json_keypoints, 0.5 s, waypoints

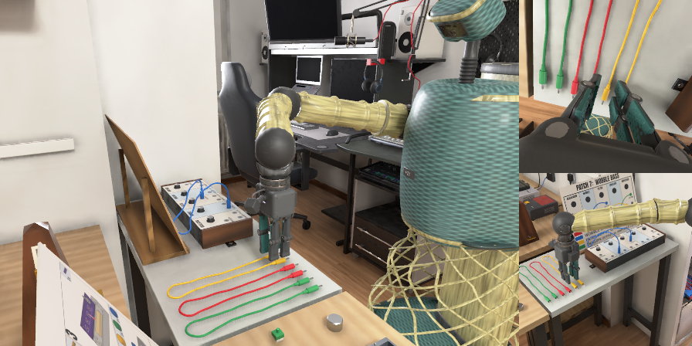R 699 305 52, 0 -1 -100, 36 -93 1, 26. Base. Camera 846 1029 471, -15 -94 -31, -99 16 -1
{"arm": {"points": [699.3, 305.7, 171.5, 690.7, 326.4, 51.4, 707.2, 283.2, 51.7]}, "base": [0.0, 0.0, 0.000]}

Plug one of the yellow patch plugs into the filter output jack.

{"arm": {"points": [699.1, 303.0, 163.2, 692.2, 321.1, 43.1, 706.5, 283.6, 43.3]}, "base": [-0.5, 0.0, 0.001]}
